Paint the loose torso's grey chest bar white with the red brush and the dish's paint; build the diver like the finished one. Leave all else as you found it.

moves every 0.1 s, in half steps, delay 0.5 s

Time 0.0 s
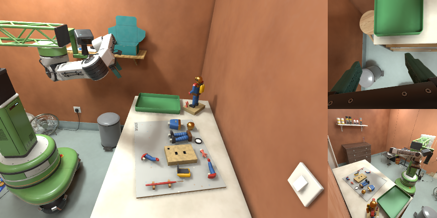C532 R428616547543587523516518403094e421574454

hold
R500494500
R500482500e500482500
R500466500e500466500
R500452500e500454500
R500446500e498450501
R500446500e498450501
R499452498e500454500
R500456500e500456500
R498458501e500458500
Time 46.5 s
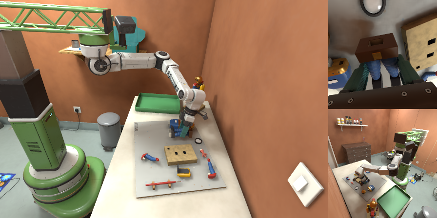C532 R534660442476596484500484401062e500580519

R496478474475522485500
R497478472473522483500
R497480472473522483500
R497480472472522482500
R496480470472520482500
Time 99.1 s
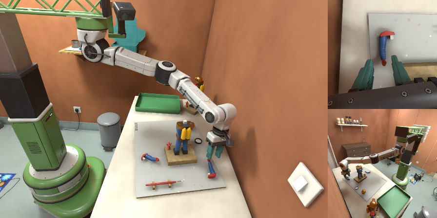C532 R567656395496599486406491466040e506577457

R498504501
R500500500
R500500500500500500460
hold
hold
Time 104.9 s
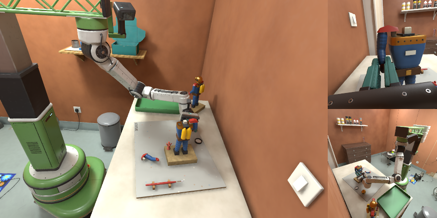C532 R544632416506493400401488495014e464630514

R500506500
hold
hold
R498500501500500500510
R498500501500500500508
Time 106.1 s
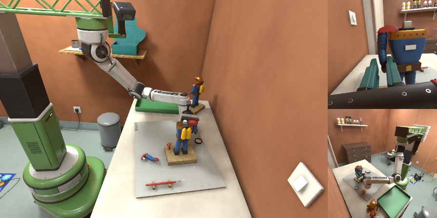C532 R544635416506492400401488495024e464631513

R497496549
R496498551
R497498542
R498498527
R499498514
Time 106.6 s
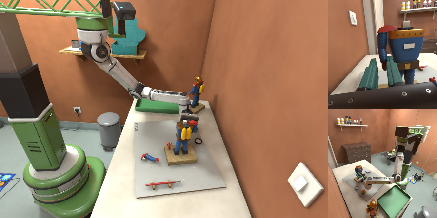C532 R544635419506492400401488495022e463631514

R500500507
hold
hold
hold
R479500496
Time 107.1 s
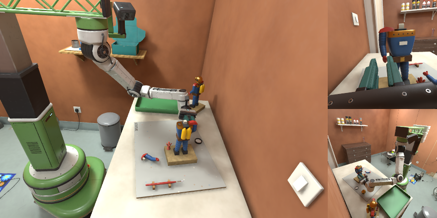C532 R543634429506492400401488495022e459631518

R458500493
R439498488
R432498488
R442498489
R460498492
R476500496
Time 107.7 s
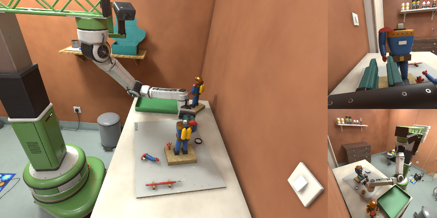C532 R542635430506492400401488495022e458631519

R487500498
hold
hold
hold
B497499500
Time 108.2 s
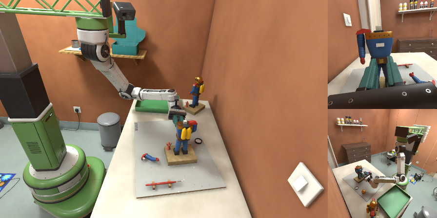C532 R527634427507492401401488494022e444637520

B488497500
B476493500
B465489500
B455487500
B448485500
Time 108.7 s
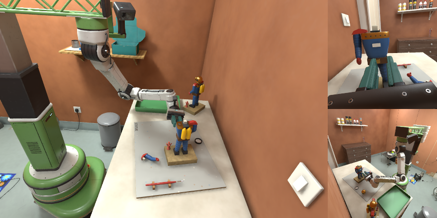C532 R526634427506492400401488495022e443637520

B443483500
B441483500
B441483500
B445484500
B452486500
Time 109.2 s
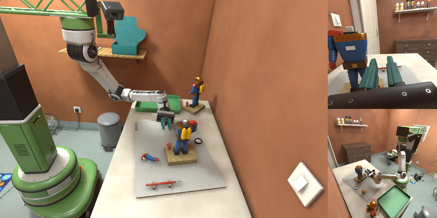C532 R508634420506492400401488495022e429637514

B461488500
B471491500
B483495499
hold
hold
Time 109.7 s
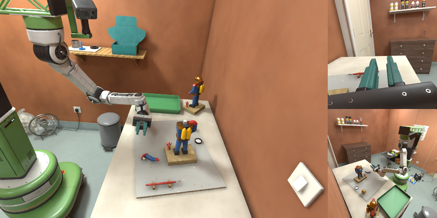C532 R476634407506492400401488495022e393637500

hold
hold
hold
R499502503507502493518
R500502504516502483500
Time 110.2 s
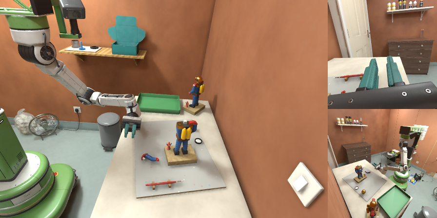C532 R468634403506492400401488495022e386637496

R501504506521504478500
R501506506525506475500
R501508506526506473500
R501508506526506473500
R504508507526508473500
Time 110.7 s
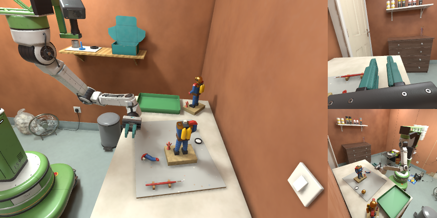C532 R468635404505496400400491495022e386637497

R506508506523508472500
R506508506523508472500
R506508506522510470500
R506508506522512470500
R508510505523512472500
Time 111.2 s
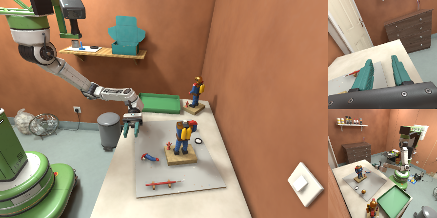C532 R469637405502517401401515501040e391631503

R509510506523510472500
R508510505520512471500
R510510505520514471500
R510510505520514471500
R510510505519514470500
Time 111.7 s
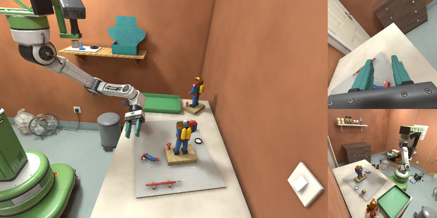C532 R470639407500536407409539516040e397624508

R510510505519514470500
R511510503520516471500
R511510503518516472500
R512508504517516471500
R512508504517518471500
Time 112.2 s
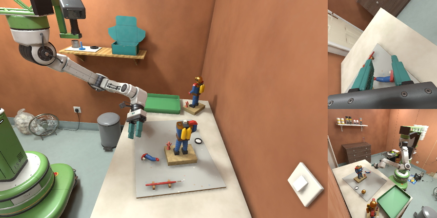C532 R473642408501553415425557534040e403618510

R512510504518518472500e517488497
R514510503518518472500
R513510502516520472500
R513510502516520472500
R512510504517520473500
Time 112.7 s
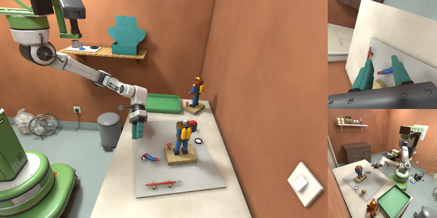C532 R476645409505566425451567556040e409612511

R513508502517520473500
R513508502516520472500
R513508502516520472500
R512508500517522473500
R512508500517522473500
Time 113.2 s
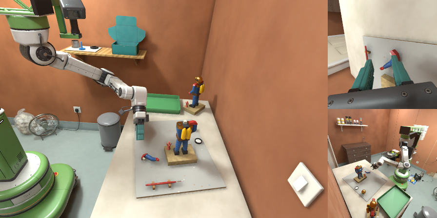C532 R479647410510574434477567571040e413609511

R513508502515522475500
R513508502515522475500
R512508500515522475500
R511506498515524475500
R511506498515524475500
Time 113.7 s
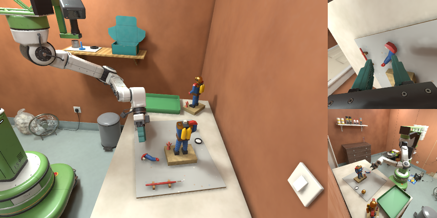C532 R483650410517580442508557582040e417605510

R511506498515524475500
R509506499515524475500
R510506496515524475500e507496496
R510506496516524476500e509494495
R510506496514524477500e509492495
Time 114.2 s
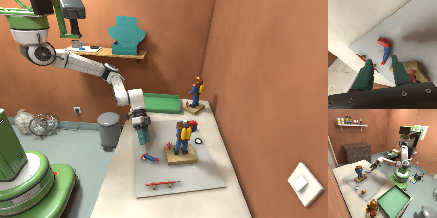C532 R486652410525582449537541583040e420601510

R510506496512520481500
R507506496508514486500
R504504495505508492500
R502502499502504496500
hold
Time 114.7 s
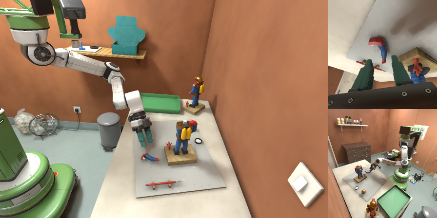C532 R489654410534582454564516575040e423598509

hold
hold
R511512484
R523524469500498500500
R531534462
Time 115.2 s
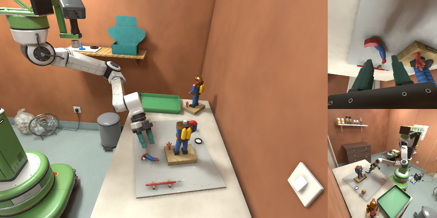C532 R490655409536581455570508571040e424598508

R532534464500498500500
R530532468
R524528471
R521522478
R517516482
R510508489
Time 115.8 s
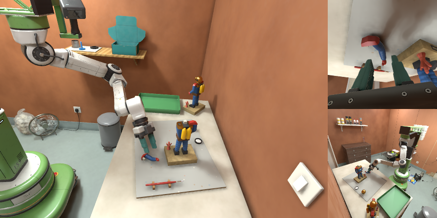C532 R494659404536581455570509571040e427600502

hold
R500500500
R498500501500500500460
hold
hold
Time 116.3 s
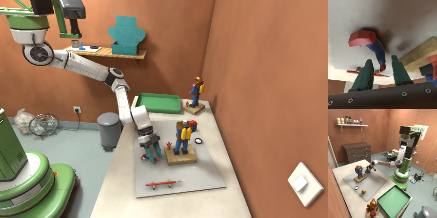C532 R500666397536582455569509572040e431602493

hold
hold
hold
hold
hold
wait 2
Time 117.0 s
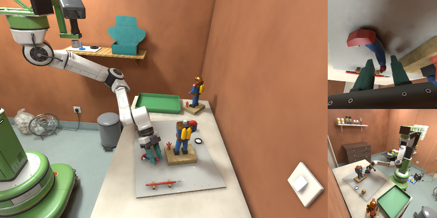C532 R501667396536582455569509572032e432603492

R500478500497496502500
R500460500494490506500
R501462502490482511500
R501476502486476516500e489516502
R501484502483472518500e486524499
R500486500483470518500
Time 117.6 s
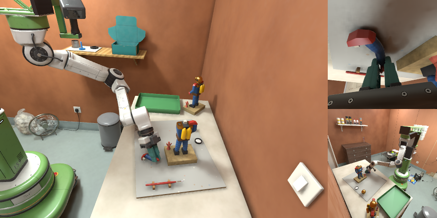C532 R501667396536582455569509572015e432603492

R501484502483470518500
R500484504484472519500
R503482505484472519500
R502484503484472519500
R500482504483472518500
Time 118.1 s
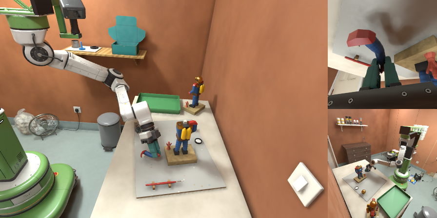C532 R501659397535581453555523581015e430604494

R501480506483472518500
R501480506484472519500
R504480507484472519500
R505478509484474519500
R502478508484474519500
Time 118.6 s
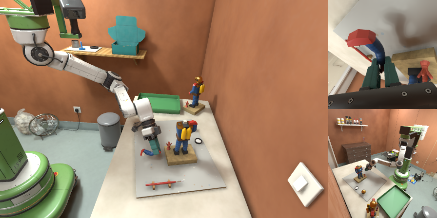C532 R501655398534579450523545586015e426609494

R502478508482474520500
R502478508482474520500
R505478509482474520500
R504478507485472521500
R505478509485472521500
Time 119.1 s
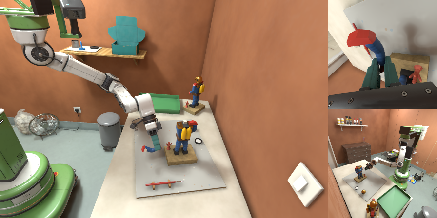C532 R502650399534578447496558582015e425611494

R504476507482474520500
R505478509482476520500e492514495
R504478510483476522500
R505478509483474522500
R506478510483474522500
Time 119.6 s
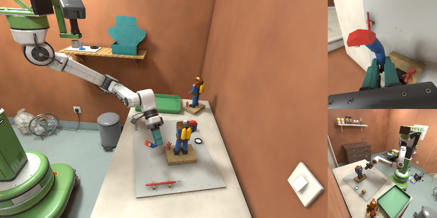C532 R503645402533575443466566567015e423613494

R505480509483474522500
R505482509483476522500
R507482507483476522500
R508482509481476523500
R507482507481476523500
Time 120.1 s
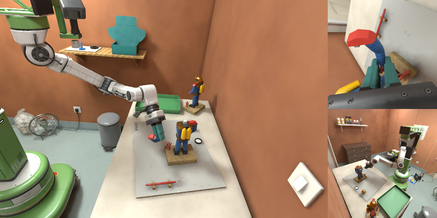C532 R505639404532573439439565546015e421616493

R507482507483476522500
R506484506484476524500
R507486507482476525500
R507488507481478523500
R507490507481478523500
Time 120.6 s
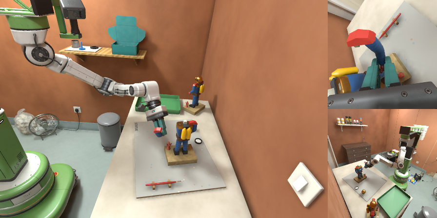C532 R506634406531569435419555520015e421617492

R508492505482478525500
R508494505482478525500
R510494505482478525500
R513498506485480521500
R524506509489486513500
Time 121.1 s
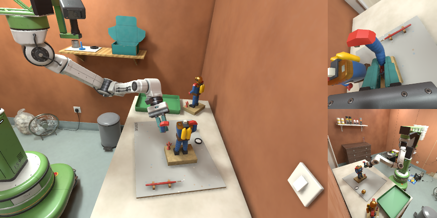C532 R508630408531566431407537494015e420618491

R530512510494494506500
R524510509
R512506504
R504500502
hold
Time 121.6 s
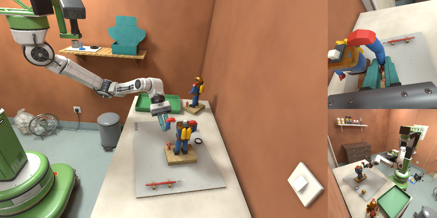C532 R512629410531561427405512470015e420619489

hold
hold
R500500500
R500502500
R503504501501500502500
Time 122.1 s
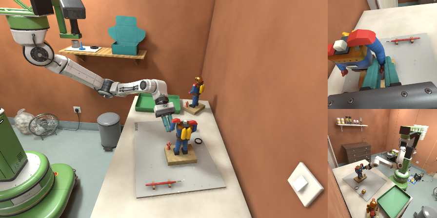C532 R516631411531561427406510468015e422618489

R504504500
R504502500
R503504501
R501504502
R500504500
R499504498
R499504498
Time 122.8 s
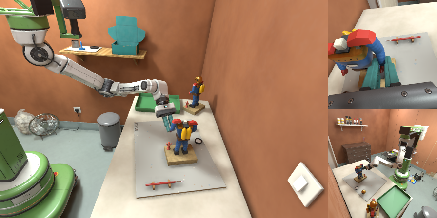C532 R517632411531561427406510468015e422617489

R498504501
R498506501
R500510500
R500510500
R500510500
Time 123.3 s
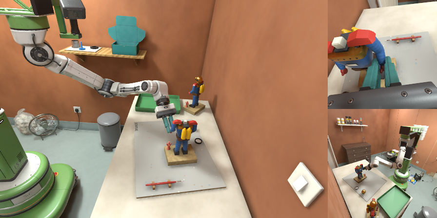C532 R517633411531561427406510468015e422618489

hold
hold
hold
R500502500500500500510
R500502500500500500507
